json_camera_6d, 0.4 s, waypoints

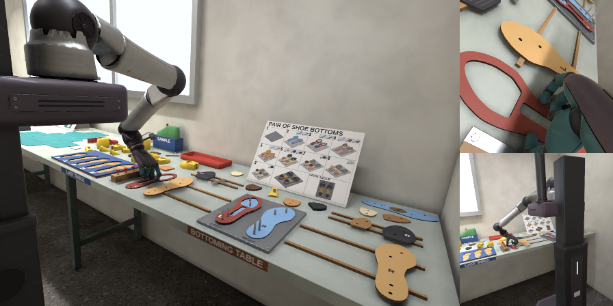R -333 118 1068, -7 97 22, 83 18 -53, 30, tips 16 16 108, 16 78 108, 6 44 66, -10 41 60, -22 41 54. Base. Camera 378, 7 -97 -23
{"arm": {"position": [-0.333, 0.118, 1.068], "rotation": [0.559, -0.150, 0.815, 0.826, 0.179, -0.534], "gripper": 0.030, "thumb": [0.016, 0.016, 0.108], "index": [0.016, 0.078, 0.108], "middle": [0.006, 0.044, 0.066], "ring": [-0.010, 0.041, 0.060], "little": [-0.022, 0.041, 0.054]}, "base": [0.000, 0.000, 0.000]}

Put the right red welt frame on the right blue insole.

{"arm": {"position": [-0.329, 0.072, 1.056], "rotation": [0.560, -0.149, 0.815, 0.826, 0.180, -0.534], "gripper": 0.015, "thumb": [0.016, 0.020, 0.107], "index": [0.017, 0.073, 0.107], "middle": [0.006, 0.044, 0.065], "ring": [-0.010, 0.042, 0.058], "little": [-0.022, 0.041, 0.053]}, "base": [0.000, 0.000, 0.000]}
